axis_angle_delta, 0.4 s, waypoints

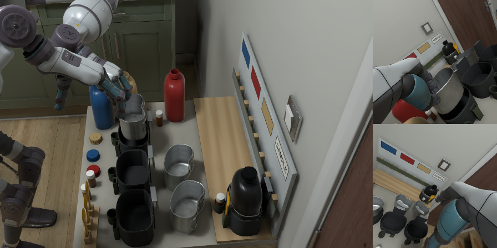R 569 -347 442, 0 0 -100, 100 0 0, 119, tips 21 -14 152, 30 130 154, 6 130 155. L 567 -43 193, 32 -10 -94, -90 29 -34, 0, tips 22 -48 153, 29 -67 154, 6 -67 155. Base. Camera 817 -1060 1102, -2 71 -70, 100 4 1

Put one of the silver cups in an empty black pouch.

right position: 0.0 0.0 0.0
left position: 0.0 0.0 -2.8; rotation: 0.12 -0.98 -0.13 0.3; thumb: 0.1 -1.9 -0.7; index: 0.0 1.2 -0.5; middle: 0.0 0.8 -0.4
